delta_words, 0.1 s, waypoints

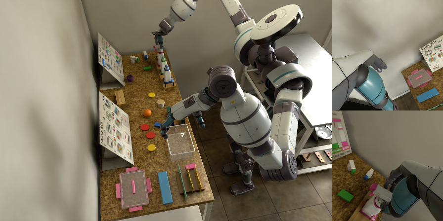R -82 1179 1817, 0 100 0, -33 0 94, 38, tips 21 29 153, 34 87 155, 9 87 155. L 44 765 623, 0 100 0, 98 0 21, 119, tips 21 14 152, 30 -130 154, 6 -130 154. Base. Camera 1398, -2 73 68, 100 3 0

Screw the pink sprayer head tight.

R right 1 up 1 tipaway 0 close 1t500502500i500498500m500498500 L right 1 up 1 away 1 tipaway 0 B501501500
